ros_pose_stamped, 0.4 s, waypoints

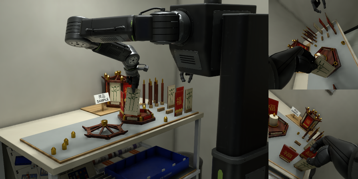R 454 -291 193, 2 6 -100, 99 13 3, 22, tips 13 22 104, 20 56 106, 5 57 105, -8 34 55, -18 33 50. L 464 45 181, 10 8 -99, -64 77 0, 0, tips 13 -37 103, 18 -49 104, 3 -48 103, -8 -34 55, -18 -33 50. Base. Camera -704 883 507, 79 -57 -22, -58 -81 0
right_pose: {position: {x: 0.4544, y: -0.2914, z: 0.1931}, orientation: {x: -0.660, y: -0.750, z: -0.031, w: 0.013}}
right_gripper: {position: 0.0220}
right_thumb: {thumb_x: 0.0130, thumb_y: 0.0222, thumb_z: 0.1044}
right_index: {index_x: 0.0196, index_y: 0.0565, index_z: 0.1056}
right_middle: {middle_x: 0.0053, middle_y: 0.0571, middle_z: 0.1055}
right_ring: {ring_x: -0.0083, ring_y: 0.0338, ring_z: 0.0553}
right_little: {little_x: -0.0182, little_y: 0.0328, little_z: 0.0500}
left_pose: {position: {x: 0.4640, y: 0.0450, z: 0.1814}, orientation: {x: -0.337, y: 0.940, z: 0.021, w: 0.058}}
left_gripper: {position: 0.0000}
left_thumb: {thumb_x: 0.0135, thumb_y: -0.0370, thumb_z: 0.1031}
left_index: {index_x: 0.0176, index_y: -0.0493, index_z: 0.1043}
left_middle: {middle_x: 0.0031, middle_y: -0.0483, middle_z: 0.1030}
left_ring: {ring_x: -0.0082, ring_y: -0.0338, ring_z: 0.0554}
left_little: {little_x: -0.0181, little_y: -0.0326, little_z: 0.0501}
base: {forward: 0.0000, left: 0.0000, turn_left: 0.000}

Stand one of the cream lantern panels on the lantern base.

right_pose: {position: {x: 0.4483, y: -0.3222, z: 0.1790}, orientation: {x: -0.650, y: -0.760, z: -0.002, w: 0.002}}
right_gripper: {position: 0.0212}
right_thumb: {thumb_x: 0.0132, thumb_y: 0.0226, thumb_z: 0.1044}
right_index: {index_x: 0.0192, index_y: 0.0574, index_z: 0.1051}
right_middle: {middle_x: 0.0046, middle_y: 0.0564, middle_z: 0.1049}
right_ring: {ring_x: -0.0083, ring_y: 0.0340, ring_z: 0.0561}
right_little: {little_x: -0.0180, little_y: 0.0321, little_z: 0.0498}
left_pose: {position: {x: 0.4638, y: 0.0450, z: 0.1816}, orientation: {x: -0.337, y: 0.940, z: 0.021, w: 0.058}}
left_thumb: {thumb_x: 0.0131, thumb_y: -0.0491, thumb_z: 0.0976}
left_index: {index_x: 0.0173, index_y: -0.0432, index_z: 0.1022}
left_middle: {middle_x: 0.0034, middle_y: -0.0446, middle_z: 0.1015}
left_ring: {ring_x: -0.0082, ring_y: -0.0330, ring_z: 0.0555}
left_little: {little_x: -0.0178, little_y: -0.0327, little_z: 0.0508}
base: {forward: 0.0001, left: 0.0000, turn_left: 0.000}
